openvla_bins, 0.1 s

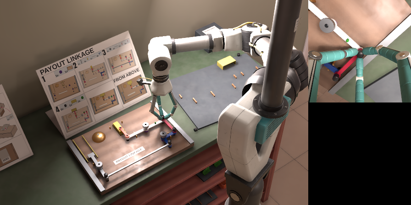R 34 55 1861, 5 72 69, 70 -52 49, 10, tips 0 -10 199, 11 6 199, -10 6 200. Base. Camera 1395, -4 -72 -70

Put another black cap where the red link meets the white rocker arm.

128 128 128 128 128 128 17 128 127 128 129 128 128 127 129 128 128 128 128
